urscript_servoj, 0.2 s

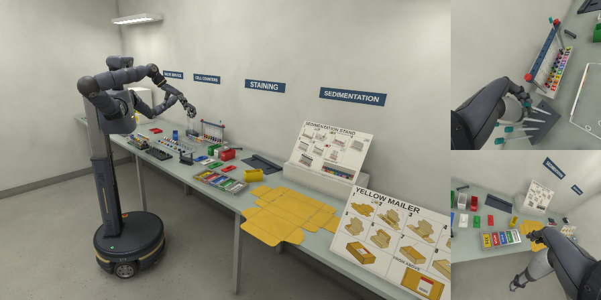R joints 9 120 21 118 109 -69 37, 425 -331 496, 0 0 -100, 100 0 0, 96, tips 15 -12 123, 21 106 124, 4 106 125, -13 107 122, -28 104 102. L joints 24 50 20 78 50 -85 -20, 522 602 221, 0 0 -100, -100 -4 0, 5, tips 14 -38 125, 23 -55 126, 6 -59 126, -10 -41 61, -21 -40 55. Torso joints 777. Base. Camera 512 -1730 777, 14 92 -36, 99 -14 2
servoj([0.1548, 2.0907, 0.3598, 2.0637, 1.9032, -1.2026, 0.6447]) # right
rq_move(0) # right
set_thumb([0.015, -0.012, 0.123]) # right
set_index([0.021, 0.106, 0.124]) # right
set_middle([0.004, 0.106, 0.125]) # right
set_ring([-0.013, 0.107, 0.122]) # right
set_little([-0.028, 0.104, 0.102]) # right
servoj([0.4219, 0.8771, 0.3518, 1.3654, 0.8759, -1.4846, -0.3538]) # left
rq_move(243) # left
set_thumb([0.014, -0.038, 0.125]) # left
set_index([0.023, -0.055, 0.126]) # left
set_middle([0.006, -0.059, 0.126]) # left
set_ring([-0.010, -0.041, 0.061]) # left
set_little([-0.021, -0.040, 0.055]) # left
set_torso([0.777])
set_base([0.000, 0.000, 0.0000])

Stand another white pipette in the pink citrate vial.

rq_move(255) # left
set_thumb([0.014, -0.042, 0.124]) # left
set_index([0.023, -0.054, 0.125]) # left
set_middle([0.006, -0.057, 0.126]) # left
set_base([0.000, 0.000, 0.0006])
